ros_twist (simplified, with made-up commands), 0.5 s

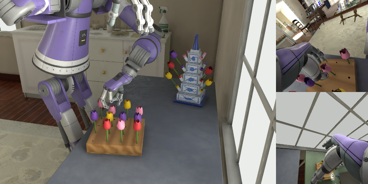R 538 -430 526, 0 0 -100, 97 -26 0, 96, tips 15 -12 123, 21 106 124, 4 106 125, -13 107 122. L 296 -149 148, -4 -6 -100, 50 86 -7, 36, tips 15 -22 124, 24 -72 125, 7 -73 125, -10 -40 66. Base. Camera 836 -944 622, -43 81 -40, 88 47 1

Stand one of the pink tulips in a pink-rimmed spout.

right_twist: {linear: {x: 0.000, y: 0.000, z: 0.000}, angular: {x: 0.00, y: 0.00, z: 0.00}}
right_gripper: {position: 0.096}
right_thumb: {thumb_x: 0.000, thumb_y: 0.000, thumb_z: 0.000}
right_index: {index_x: 0.000, index_y: 0.000, index_z: 0.000}
right_middle: {middle_x: 0.000, middle_y: 0.000, middle_z: 0.000}
right_ring: {ring_x: 0.000, ring_y: 0.000, ring_z: 0.000}
left_twist: {linear: {x: -0.001, y: 0.000, z: -0.033}, angular: {x: 0.00, y: 0.00, z: 0.00}}
left_gripper: {position: 0.035}
left_thumb: {thumb_x: 0.000, thumb_y: -0.003, thumb_z: 0.000}
left_index: {index_x: 0.000, index_y: 0.000, index_z: 0.000}
left_middle: {middle_x: 0.000, middle_y: 0.003, middle_z: 0.000}
left_ring: {ring_x: 0.000, ring_y: 0.000, ring_z: 0.000}
cmd_vel: {linear: {x: 0.000, y: 0.000}, angular: {z: 0.000}}
